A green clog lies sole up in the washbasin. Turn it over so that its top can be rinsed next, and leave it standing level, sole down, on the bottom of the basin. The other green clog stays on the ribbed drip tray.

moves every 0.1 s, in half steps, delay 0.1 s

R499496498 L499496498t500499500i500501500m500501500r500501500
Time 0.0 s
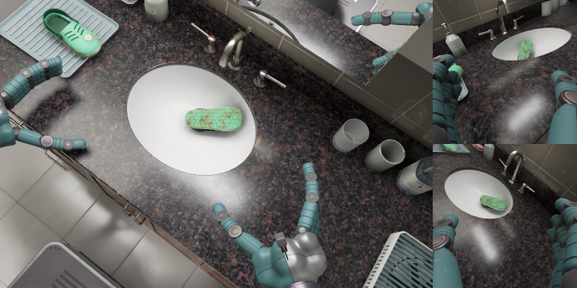C569 R551718297485541590592472529202t500381732i537616735m500616735r463616735e510596172 L413748367589520540535524409202t500620732i537383734m500383734r463383734e300625327

L502496499t500494500i500506500m500506500r500506500
L504492499501500502500t500488500i500512500m500512500r500512500
L513488500499500504500t500489500i500512500m500512500r500512500
L519482500500500506500t500491500i500511500m500511500r500511500
L531474497501502508500t500493500i500511500m500511500r500511500
L538468499500502511500t500494500i500511500m500511500r500511500
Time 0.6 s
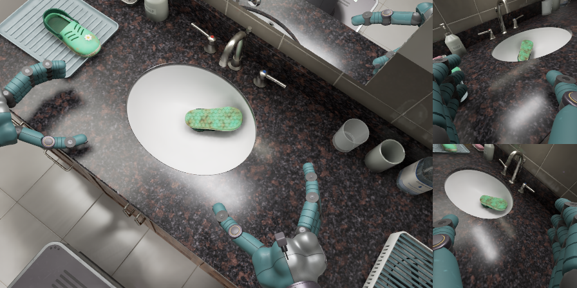C569 R551718297485541590592472529202t500381732i537616735m500616735r463616735e510596172 L415747368589522540534525409180t500607732i537398735m500398735r463398735e302622326

L549462500500502513500t500494500i500511500m500511500r500511500
L558456502499502515500t500493500i500511500m500511500r500511500
L568456501500502517500t500492500i500511500m500511500r500511500
L575458501499502522500t500491499i500511500m500511500r500511500
L585462499500502523500t500491499i500512500m500512500r500512500
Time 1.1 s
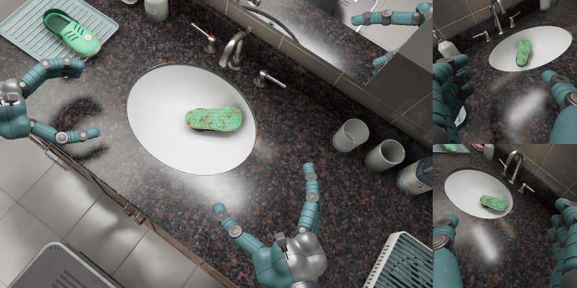C569 R551718297485541590592472529202t500381732i537616735m500616735r463616735e510596172 L428739368587532538530527409152t500596733i537416735m500416735r463416735e311609321

L592466503501502525500t500490499i500505500m500505500r500505500
L597476504501502525500t500490500i500505500m500505500r500505500
L599484503501502525500t500489500i500503500m500503500r500503500
L599494503501502525500t500489500
L599502503501502525500t500494500i500505500m500505500r500505500
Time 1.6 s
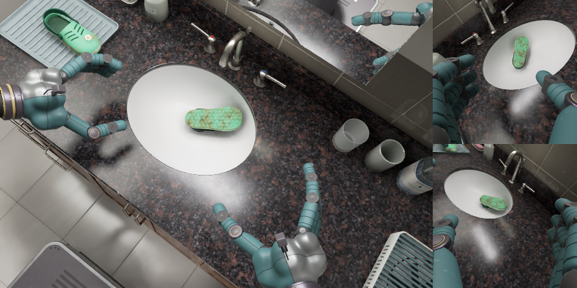C569 R551718297485541590592472528202t500381732i537616735m500616735r463616735e510596172 L451734369580549535521532408127t500582732i537427735m500427735r463427735e328596315

R497496499 L599516503501502525500t500499500i500501500m500501500r500501500
L597530504501502525500
L593542505500502523500t500490500i500504500m500504500r500504500
L589548506502500523500t500498500i500499500m500499500r500499500
L584552508503500520500t500495500i500502500m500502500r500502500
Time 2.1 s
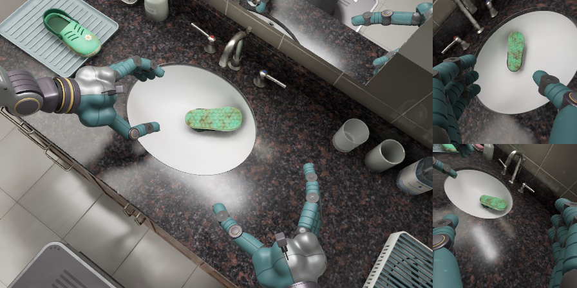C569 R551718297485541590592472528202t500381732i537616735m500616735r463616735e510596172 L476740370569565532511534407118t500576732i537430735m500430735r463430735e353595314

L582556509502500518500t500502500i500498500m500498500r500497500
L572560512502498516500i500498500m500498500r500498500
L567560510504498516500
L558558509505500513500
L548554510503500509500
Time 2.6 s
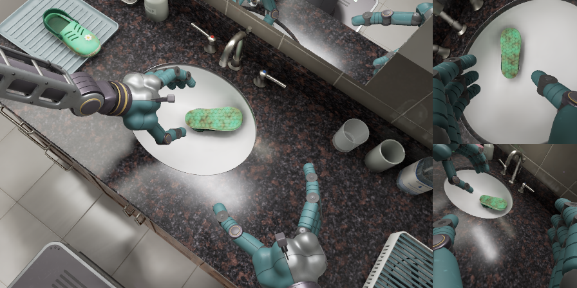C569 R551718297485541590592472528202t500381732i537616735m500616735r463616735e510596172 L496755373559575530505534406116t500574732i537429735m500429735r463429735e383603311

L536550512503498508500
L529544509502498506500
L524534506503500503500
L517528507503500503500
L511520507
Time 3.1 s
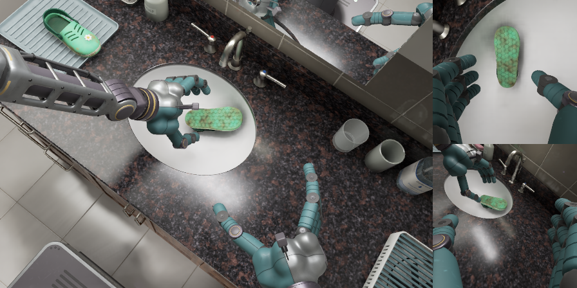C569 R551718297485541590592472528202t500381732i537616735m500616735r463616735e510596172 L507767374554579530502535406117t500574732i537429735m500429735r463429735e398613310

L508512504
L501506502
hold
hold
hold
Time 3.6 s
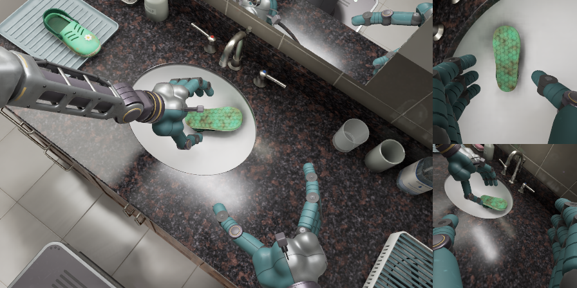C569 R551718297484541590592472529202t500381732i537616735m500616735r463616735e510596172 L509770375553579531501536407117t500574732i537429735m500429735r463429735e402616309

hold
hold
L496494499
hold
L496494499
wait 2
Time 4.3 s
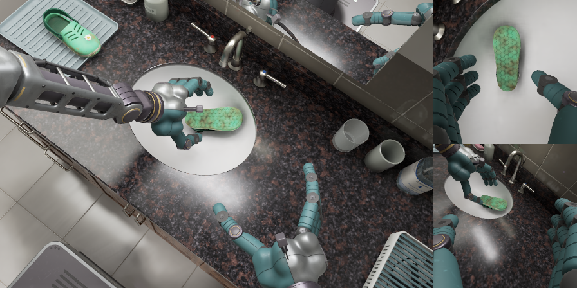C569 R551718297484541590592472529202t500381732i537616735m500616735r463616735e510596172 L508770375553579531502536407117t500574732i537429735m500429735r463429735e402616309

hold
L498500501t500495500i500505500m500505500r500505500
L499508503498500501500
L500520506i500505500m500505500r500505500
L501528510498500501500t500495500i500505500m500505500r500505500
L502536512498500501500t500495500i500505500m500505500r500505500
L502542512t500495500i500505500m500505500r500505500
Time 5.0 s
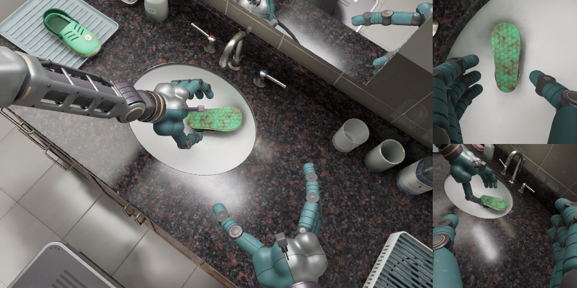C569 R551718297485541590592472529202t500381732i537616735m500616735r463616735e510596172 L509775377552580530501535406105t500568732i537435735m500435735r463435735e402619311

L502540512497498499500t500495500i500505500m500505500r500505500
L503538509t500495500i500505500m500505500r500505500
L502532512t500495500i500505500m500505500r500505500
L502530506t500495500i500505500m500505500r500505500
L502522506t500495500i500505500m500505500r500505500
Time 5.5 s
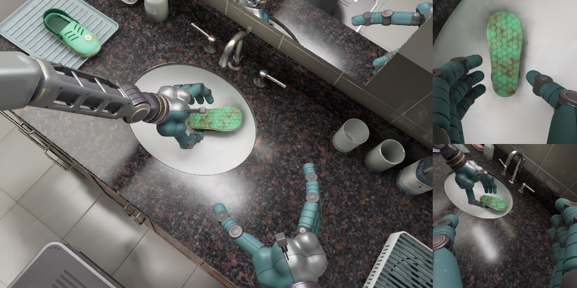C569 R551718297485541590592472528202t500381732i537616735m500616735r463616735e510596172 L510785380552580529502533406091t500561732i537442735m500442735r463442735e404629315

L501518504500500500500t500495500i500505500m500505500r500505500
L499510504t500495500i500505500m500505500r500505500
L499506503t500495500i500505500m500505500r500505500
Lt500495500i500505500m500505500r500505500
Lt500495500i500506500m500506500r500506500
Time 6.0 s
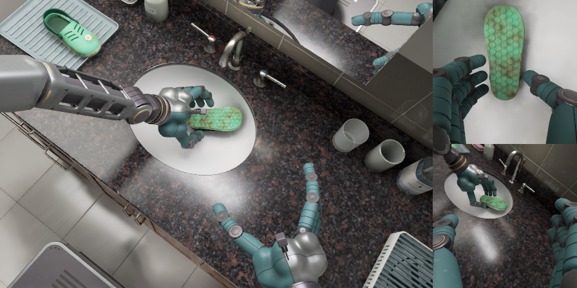C569 R551718297484541590592472529202t500381732i537616735m500616735r463616735e510596172 L511790381552581529502533406077t500555732i537450735m500450735r463450735e405634317

Lt500495500i500506500m500506500r500506500
Lt500494500i500506500m500506500r500506500
Lt500494500i500506500m500506500r500506500
Lt500499500i500501500m500506500r500506500
Lm500501500r500506500
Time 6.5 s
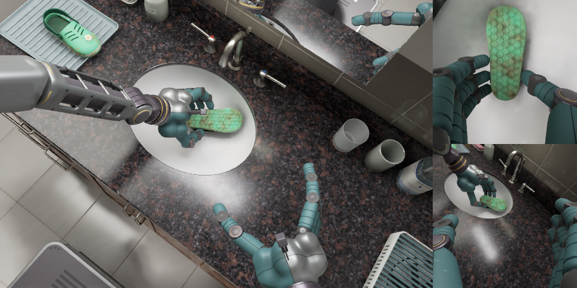C569 R551718297484541590592472529202t500381732i537616735m500616735r463616735e510596172 L511790381552580529502533406063t500549732i537457735m500457735r463459735e405634317

Lr500501499
Lt500492498i500505499m500504499r500502499
Lt500485497i500508498m500508498r500505498
Lt500481495i500510497m500510497r500508498
Li500509498
Lt500483496
Lm500510498
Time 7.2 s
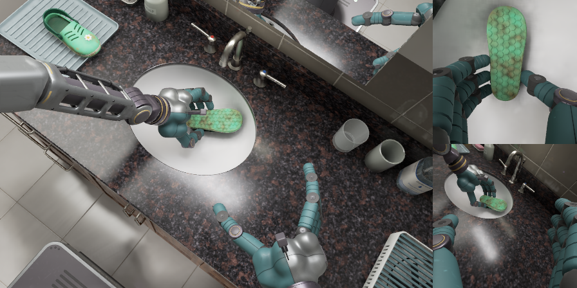C569 R551718297484541590592472529202t500381732i537616735m500616735r463616735e510596172 L511790381552581529502533406061t500547732i537458735m500458735r463461734e405634317

hold
L500494500
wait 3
Rt500505500i500495500m500495500r500495500 L497490499
Rt500511500i500489500m500489500r500489500 L497482497499502498500
Rt500511500i500489500m500489500r500489500 L494466494497504497500
Rt500509499i500489499m500489499r500489499 L489456493494504494500
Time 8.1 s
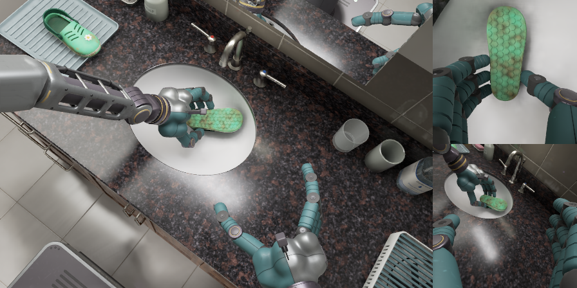C569 R551718297484541590592472529195t500387732i537610735m500610735r463610735e510596172 L511789381552580529501533406061t500547732i537458735m500458735r463461734e404633317

R496496499t500507499i500489499m500489499r500489499 L487440492487500488500
Rt500506500i500489500m500489500r500489500 L482434492477498483500
Rt500507500i500488500m500488500r500488500 L481430494472498480500
Rt500508500i500487500m500487500r500487500 L480434497471502479500
Rt500508500i500488500m500488500r500488500 L483436493470506477500
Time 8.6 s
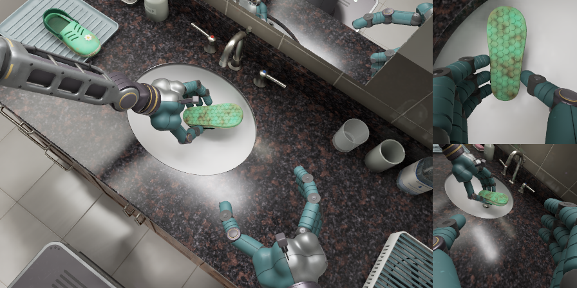C569 R551718297484541590592472529165t500399732i537592735m500592735r463592735e510596172 L508776378559578519505521402061t500547732i537458735m500458735r463461734e385629326

Rt500509499i500488500m500488500r500488500 L480434497468508475500e360576567
Rt500509499i500495500m500495500r500495500 L478428497465510474500e372582557
Rt500510500i500495500m500495500r500495500 L477424495465512472500
Rt500511500i500497500m500497500r500497500 L476424494465512472500
R497496499t500507500i500499500m500499500r500499500 L474426492463512473500
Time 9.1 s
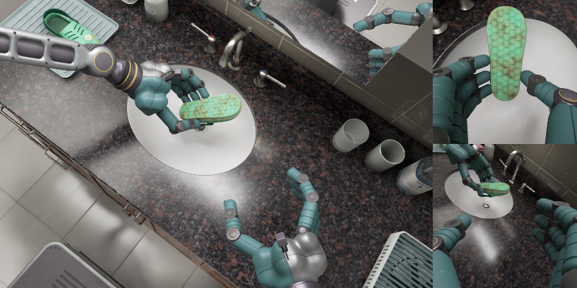C569 R551718297484541590592472529137t500412732i537577734m500577734r463577734e510596172 L505760375572569497501495400061t500547732i537458735m500458735r463461734e355640339

Rt500505500i500496500m500496500r500496500 L473424489463510473500
Rt500499500i500499500m500499500r500499500 L471424483463510473500
Rt500505500i500499500m500499500r500499500 L467420474462510471500
R494494500502498499500t500510500i500496500m500496500r500496500 L461418469462508471500
R489494504502496499500t500503500i500501500m500501500r500501500 L457416464464508470500
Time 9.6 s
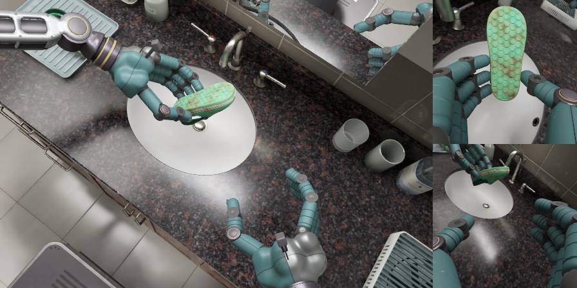C569 R551718297484541590592472529127t500418732i537574734m500574734r463574734e510596172 L499741371583549473489467406061t500547732i537458735m500458735r463461734e337655343

R484490510504494501500t500501500i500501500m500501500r500501500 L458416460464510470500
R479488514507492502500 L459416457465510472500
R474488518509488501500 L460416459463512473500e460574500
R466484523509484501500 L459414457463512473500
R461482529511480502500 L457416458463514473500
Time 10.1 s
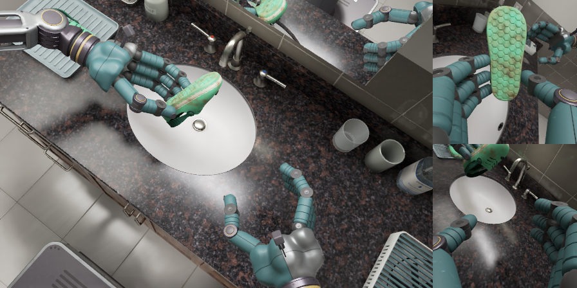C569 R547716300478537590590471533122t500423732i537574734m500574734r463574734e512598173 L490720360588521458475445420061t500547732i537458735m500458735r463461734e322667343

R453480534514476503500 L459418455463516473500
R448478538517474505500 L459418457463516475500
R442474544518472504500 L464422460463516479500
R438474546520470503500 L468432465461516486500
R437472548520470503500 L475446471460516495500
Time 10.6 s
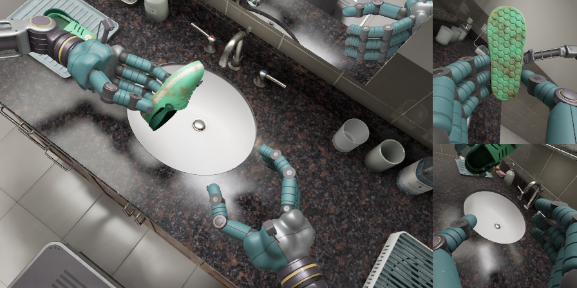C569 R535711309459526587582469548123t500423732i537574734m500574734r463574734e518605179 L480700350584491447456431443061t500547732i537458735m500458735r463461734e314678342

R438472548519470506500 L482462481461516503500
R440474545518472504500 L488474490460514514500
R446478539517476505500 L495488493456516524500
R453478534517478505500 L498492494450516533500e524480506
R461482527512482504500 L499498496442518540500e521476505
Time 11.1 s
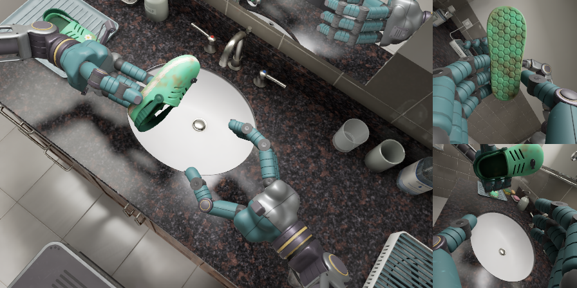C569 R519705320437512577569462562123t500423732i537574734m500574734r463574734e523617190 L476691346579477444458413476061t500547732i537458735m500458735r463461734e314677342

R466484525510484503500 L499496496440518545500
R471486519509488501500 L499494496436520546500
R478488514507492502500 L499494498436520546500
R486492509505496502500 L499498498436520546500e526468501
R491492505 L499496498438520548500
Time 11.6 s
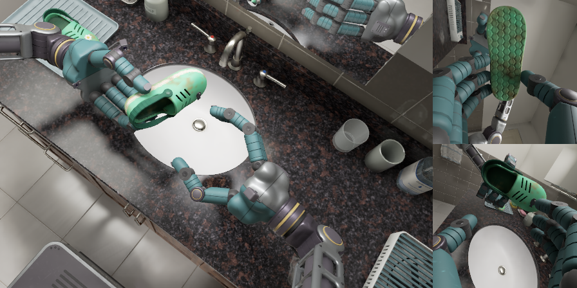C569 R511702325427505568561458568123t500423732i537574734m500574734r463574734e525624197 L476691346579476443495405532061t500547732i537458735m500458735r463461734e319667343

R494496500502498499500 L499496496437520548500
L499494498440518545500
L499496496447516540500e522480501
R499498498 L499496498455514533500
L499494498466510525500
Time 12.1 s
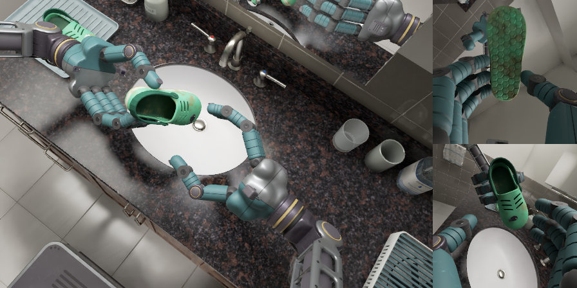C569 R510701326426504567560457568123t500423732i537574734m500574734r463574734e525625198 L476691346579477443536442573061t500547732i537458735m500458735r463461734e324658343

L499496498478506516500
L499496496490504508500
hold
hold
hold
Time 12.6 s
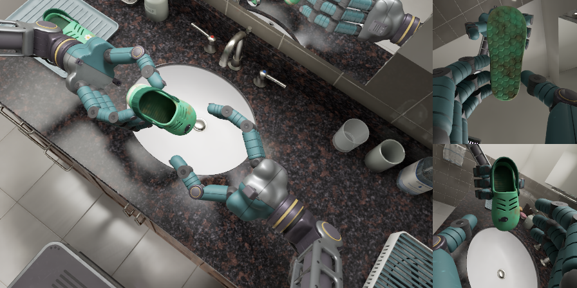C569 R510701326426504567560457568123t500423732i537574734m500574734r463574734e525625198 L476691346579477443547462580061t500547732i537458735m500458735r463461734e326656343

hold
hold
R497494497 L499498496
R497492497
hold
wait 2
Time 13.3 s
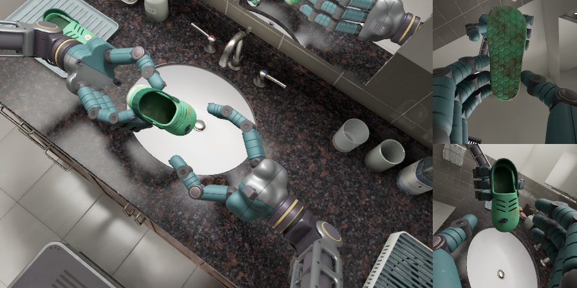C569 R510701326426504567560457568123t500423732i537574734m500574734r463574734e525625197 L476691345579477443547461579061t500547732i537458735m500458735r463461734e326656343

R494498502t500503500i500496500m500496500r500496500
R487498507500502500500t500505500i500495500m500495500r500495500
R476500515503504501500i500495500m500495500r500495500 L499496498498500501500
R467500520502506499500t500504500i500495500m500495500r500495500
R463500526502506499500t500504500i500495500m500495500r500495500
R463498528502504499500t500505500i500495500m500495500r500495500
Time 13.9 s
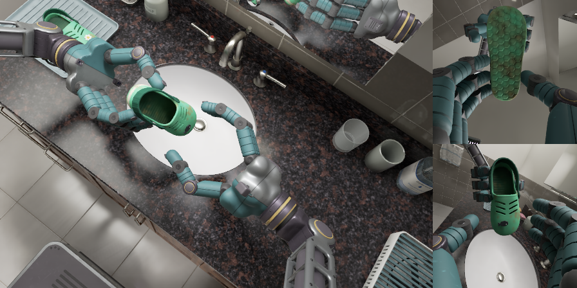C569 R506702329428503569561457566113t500428732i537569734m500569734r463569734e524625198 L476691345579477443547462580061t500547732i537458735m500458735r463461734e326656343

R465498527t500505500i500495500m500495500r500495500
R471498525t500505500i500495500m500495500r500495500e492502524
R475498520t500505500i500495500m500495500r500495500
R478498516t500505500i500495500m500495500r500495500
R483496512t500505500i500495500m500495500r500495500
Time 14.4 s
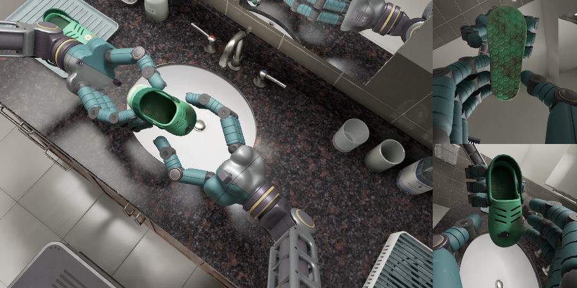C569 R499702336429502570563456565099t500434732i537561734m500561734r463561734e523624201 L477691345579477443547462580061t500547732i537458735m500458735r463461734e326656343

R490496508t500505500i500495500m500495500r500495500
R496496501t500505500i500495500m500495500r500495500
Rt500505500i500495500m500495500r500495500
Rt500505500i500495500m500495500r500495500
Rt500505500i500495500m500495500r500495500
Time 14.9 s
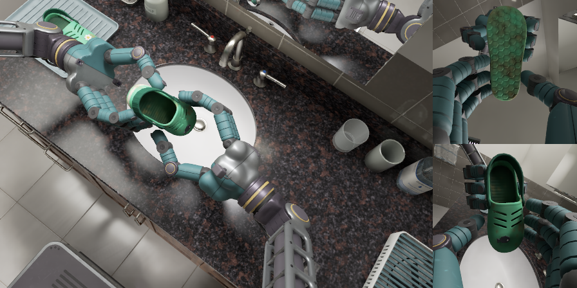C569 R496702338429502570562456565085t500441732i537554734m500554734r463554734e522624203 L476691345579477443547462580061t500547732i537458735m500458735r463461734e326656343

Rt500505500i500495500m500495500r500500501
Rt500505500i500495500m500501500r500501500
R497498497t500501500i500499500m500499500r500499500
Rt500506499i500497499m500496499r500496499
Rt500511498i500493499m500492499r500492499
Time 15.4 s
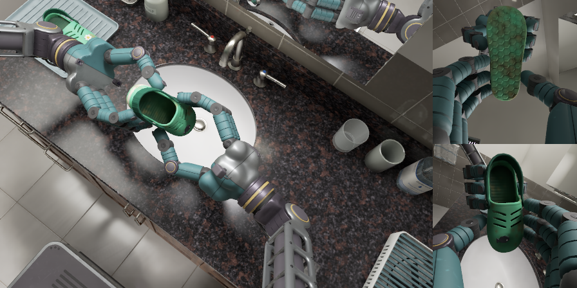C569 R496702338429502570563456565078t500446732i537551735m500552735r463552735e522624203 L476691345579477443547462580061t500547732i537458735m500458735r463461734e326656343

Rt500516496i500490498m500490498r500490498 Li500510497m500511497
Rt500515497
Rt500516497i500490499m500489499r500490499
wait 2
Ri500490498m500490498 L497496499t500492498i500505499m500505499r500504499
L496496499t500501500i500501500m500501500r500501500
L492498503i500499500m500499500r500499500
L487500507t500501500i500499500m500499500r500498500
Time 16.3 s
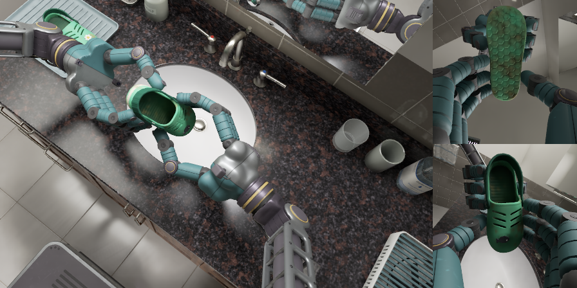C569 R496702338429502570563457565074t500447732i537549735m500550735r463550735e522624203 L476691345579477443547462580063t500549732i537457735m500457735r463460734e326656342

L476504515t500502500i500498500m500498500r500498500
R501496497499500498500 L462506524t500503500i500497500m500498500r500497500
R503504501497502497500 L445508530t500508500i500491500m500491500r500489500
R505516507494502496500 L431510533t500513500i500487500m500486500r500484500
R507534513487504492500 L421510535t500517500i500483500m500483500r500481500e467516497
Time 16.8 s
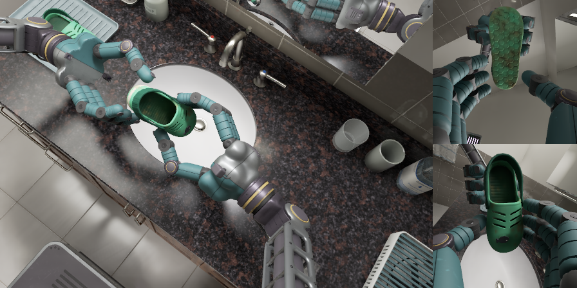C569 R497703339430504571563457565074t500447732i537549734m500550735r463550735e522623202 L467693351579477443547462580075t500554732i537450735m500450735r463452735e323656342

R511550519479506488500 L419508533t500519500i500482500m500482500r500481500e464516496
R514564527474508486500 L423506528t500519500i500482500m500482500r500482500
R518576532469510484500 L432506522t500511500m500488499
R523586534467512480500 L450504516
R524588536467514480500 L468502511
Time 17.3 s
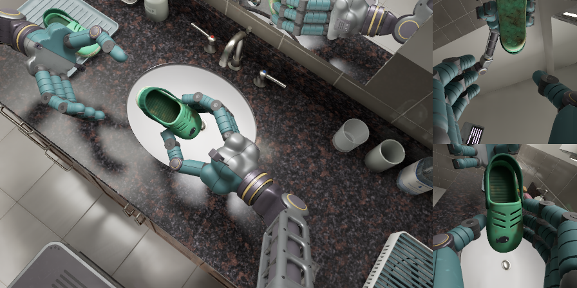C569 R500720345435526571562464570074t500447732i537549734m500550735r463550735e519622209 L449696359579477443546462580123t500577732i537426735m500426735r463426735e313657340

R523590534467514480500 L485496501t500501500
R524592536467516480500
R523592534467516478500
R521592535468516477500e454502578 L501496497
R519590536470516475500
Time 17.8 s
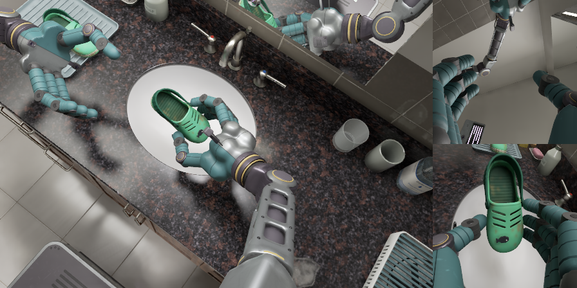C569 R507745355448554566565475572074t500447732i537549734m500550735r463550735e512622223 L446696360579477443546462580124t500577732i537425735m500425734r463425735e311657340

R518592534470516475500
R517590530469518473500
R518590527469518473500
R513584525474516475500
R512580521477512478500 L499496496
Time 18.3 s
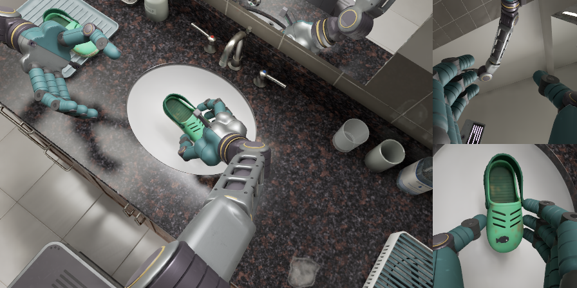C569 R512770363468578554569481570074t500447732i537549734m500550735r463550735e499625243 L446696360579477443547462580124t500577732i537425735m500425734r463425735e312658340

R509574514485510482500
R505566509489506487500
R504554501
R501540497499502496500e493536522
R501524496
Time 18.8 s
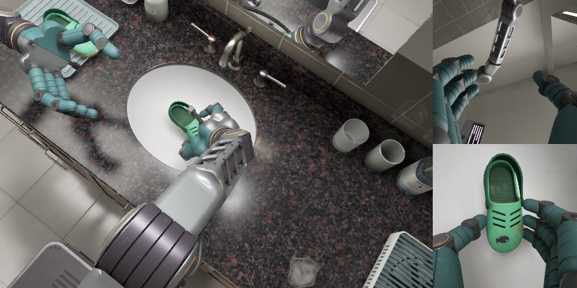C569 R514787366478586546571482568074t500447732i537549734m500550735r463550735e489634257 L446696360579477443547462580124t500578732i537425735m500425734r463425735e312657340

R499512498
hold
R499500496
hold
hold
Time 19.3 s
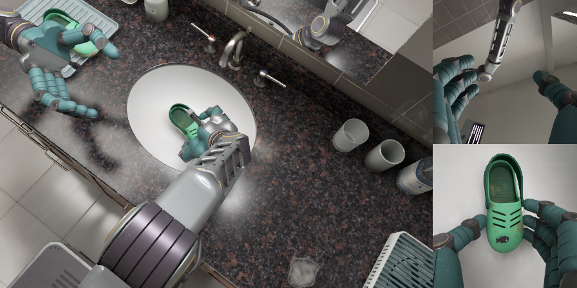C569 R514791366479586546571481568074t500447732i537549734m500550735r463550735e489637258 L446696360579477443547462580124t500578732i537425735m500425734r463425735e312657340

hold
hold
R501496497 L503496497
hold
hold
R501496496
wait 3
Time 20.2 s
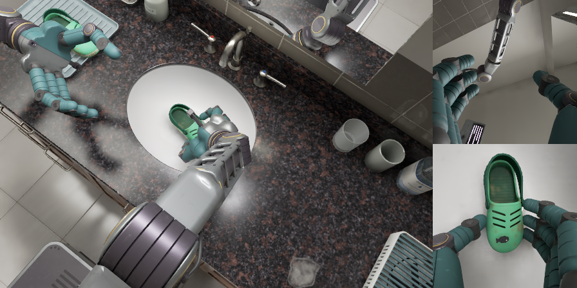C569 R514791365479586546571481568074t500447732i537549734m500550735r463550735e489637258 L446696360579477443547462580124t500578732i537425735m500425734r463425735e312658340

R499500498 L501496496
R499504498
R501508497
R501508497
R501506497
R499506498
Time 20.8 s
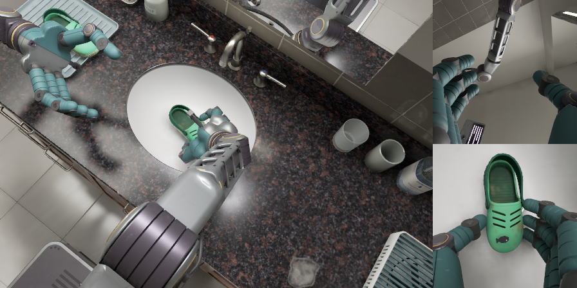C569 R514793365479586546571481568074t500447732i537549734m500550735r463550735e489639258 L446696360579477443547462580124t500578732i537425735m500425734r463425735e312657340

R501506497
R501506497
R501506497
R501506497
R499496498
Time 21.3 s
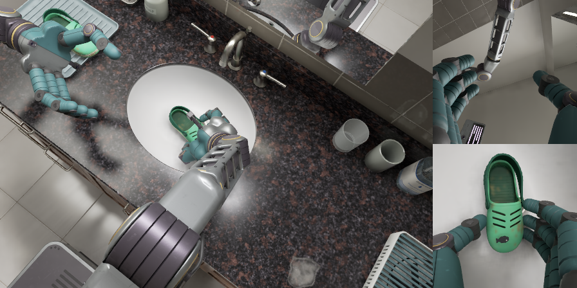C569 R514795366479586546571481568074t500447732i537549734m500550735r463550735e490640258 L446696360579477443547462580124t500578732i537425735m500425734r463425735e312657340

R499496496
R499496496
hold
hold
hold
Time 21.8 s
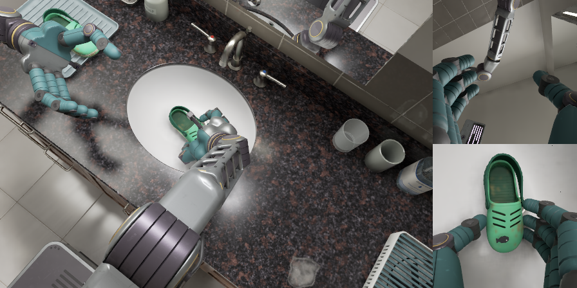C569 R514795366479586546571481568074t500447732i537549734m500550735r463550735e490640258 L446696360579477443547462580124t500578732i537425735m500425734r463425735e312658340

R501494497t500515497i500492498m500491498r500492498
Rt500507499i500496499m500496499r500497499
R501492496t500499500i500501500m500501500r500501500
R501488496i500501500m500501500
R502476493t500499500i500502500m500502500r500502500
R505462490t500498500i500502500m500502500r500502500
R507446483t500496500i500504500m500504500r500504500
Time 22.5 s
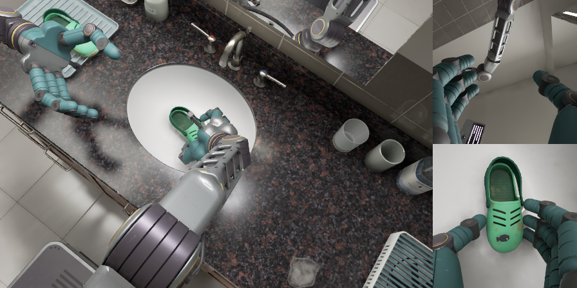C569 R514793365479586547571481567078t500445732i537551734m500552734r463552735e490639257 L446696360579477443547462580124t500578732i537425735m500425734r463425735e312657340

R507434478t500491500i500510500m500509500r500509500
R509418471501500502500t500486500i500515500m500514500r500514500
R509408465t500487500i500514500m500513500r500513500
R510398456
R507390455e478426468
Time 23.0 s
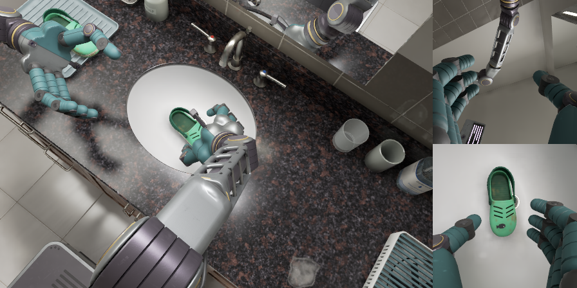C569 R516774359480585548572480567107t500431732i537566735m500566735r463567735e490624250 L446696360579477443547462580124t500578732i537425735m500425734r463425735e312658340

R508386452
R507388455
R510398456
R507410461
R506432470
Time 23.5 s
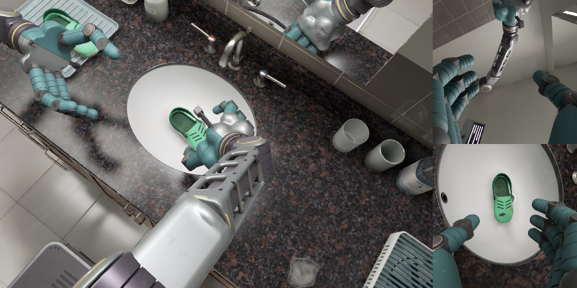C569 R518748348480585548572479566111t500429732i537568734m500568734r463568735e485603238 L446696360579477443547462580124t500578732i537425735m500425734r463425735e312658340

R502456482
R500478489
R501492496
hold
hold
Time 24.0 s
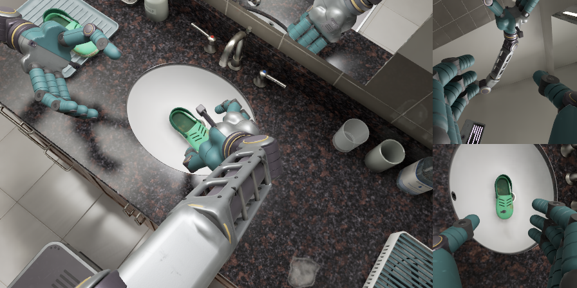C569 R519741345479586547572481567111t500429732i537568734m500568734r463568735e483597233 L446696360579477443547462580124t500578732i537425735m500425734r463425735e312658340

hold
hold
hold
hold
hold
